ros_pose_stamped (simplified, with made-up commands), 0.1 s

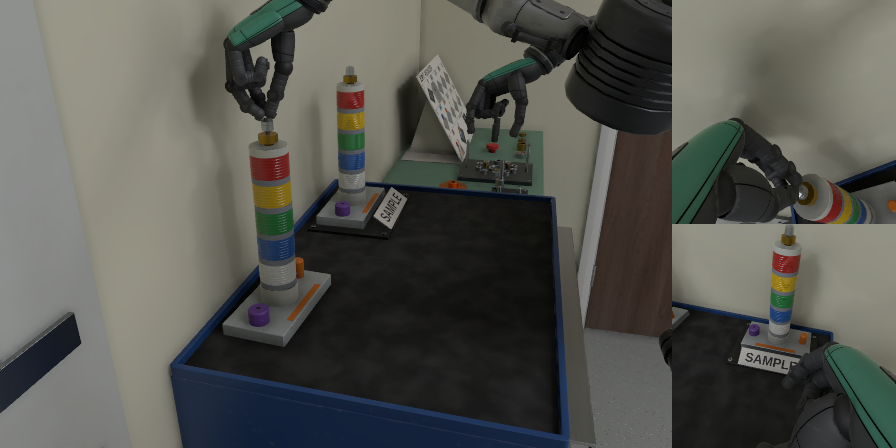R 426 -252 171, 7 49 -87, 99 -14 0, 39, tips 15 9 125, 15 84 126, 6 44 74, -10 40 66, -21 39 59. L 688 149 292, 1 1 -100, -99 -15 -1, 0, tips 15 -42 125, 24 -51 126, 7 -53 126, -10 -40 66, -21 -39 59. Base. Camera 399 823 461, 26 -87 -41, -96 -28 -3
right_pose: {position: {x: 0.4259, y: -0.2521, z: 0.1706}, orientation: {x: -0.731, y: -0.632, z: -0.193, w: 0.170}}
right_gripper: {position: 0.0394}
right_thumb: {thumb_x: 0.0154, thumb_y: 0.0094, thumb_z: 0.1245}
right_index: {index_x: 0.0152, index_y: 0.0838, index_z: 0.1257}
right_middle: {middle_x: 0.0065, middle_y: 0.0437, middle_z: 0.0744}
right_ring: {ring_x: -0.0100, ring_y: 0.0401, ring_z: 0.0657}
right_little: {little_x: -0.0214, little_y: 0.0390, little_z: 0.0592}
left_pose: {position: {x: 0.6879, y: 0.1486, z: 0.2920}, orientation: {x: -0.758, y: 0.652, z: 0.000, w: 0.005}}
left_gripper: {position: 0.0000}
left_thumb: {thumb_x: 0.0151, thumb_y: -0.0418, thumb_z: 0.1247}
left_index: {index_x: 0.0241, index_y: -0.0513, index_z: 0.1257}
left_middle: {middle_x: 0.0067, middle_y: -0.0533, middle_z: 0.1256}
left_ring: {ring_x: -0.0097, ring_y: -0.0401, ring_z: 0.0657}
left_little: {little_x: -0.0212, little_y: -0.0388, little_z: 0.0593}
base: {forward: 0.0000, left: 0.0000, turn_left: 0.000}

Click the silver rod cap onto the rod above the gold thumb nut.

right_gripper: {position: 0.0395}
right_thumb: {thumb_x: 0.0155, thumb_y: 0.0095, thumb_z: 0.1245}
right_index: {index_x: 0.0153, index_y: 0.0840, index_z: 0.1257}
right_middle: {middle_x: 0.0065, middle_y: 0.0437, middle_z: 0.0737}
right_ring: {ring_x: -0.0101, ring_y: 0.0403, ring_z: 0.0657}
right_little: {little_x: -0.0211, little_y: 0.0390, little_z: 0.0592}
left_pose: {position: {x: 0.6881, y: 0.1485, z: 0.2856}, orientation: {x: -0.758, y: 0.652, z: 0.000, w: 0.005}}
left_gripper: {position: 0.0002}
left_thumb: {thumb_x: 0.0171, thumb_y: -0.0618, thumb_z: 0.1167}
left_index: {index_x: 0.0211, index_y: -0.0413, index_z: 0.1217}
left_middle: {middle_x: 0.0057, middle_y: -0.0453, middle_z: 0.1206}
left_ring: {ring_x: -0.0097, ring_y: -0.0401, ring_z: 0.0627}
left_little: {little_x: -0.0212, little_y: -0.0397, little_z: 0.0573}
